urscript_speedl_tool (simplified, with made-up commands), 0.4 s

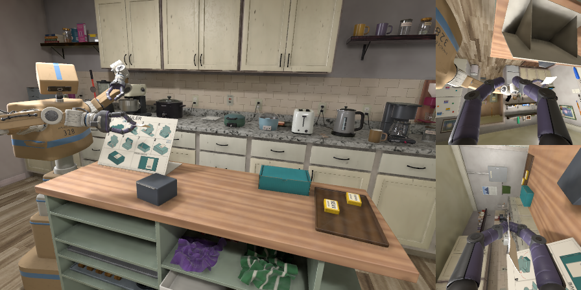R -350 189 953, 99 9 5, -9 100 0, 0, tips 0 -6 145, 0 5 146. L -617 122 1396, 0 67 -74, 100 -1 0, 13, tips 0 15 146, 0 -14 146. Base. Camera 468, 1 27 96, 100 -3 0

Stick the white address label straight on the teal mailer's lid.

right: speedl(in_tool([-0.164, -0.120, -0.111, -0.13, -0.51, -0.06]), a=5)
right: rq_move(255)
right: set_thumb([0.000, 0.000, 0.000])
right: set_index([0.000, 0.000, 0.000])
left: speedl(in_tool([0.000, 0.000, 0.000, 0.00, 0.00, 0.00]), a=5)
left: rq_move(228)
left: set_thumb([0.000, 0.000, 0.000])
left: set_index([0.000, 0.000, 0.000])
set_base([0.000, 0.000, 0.000])
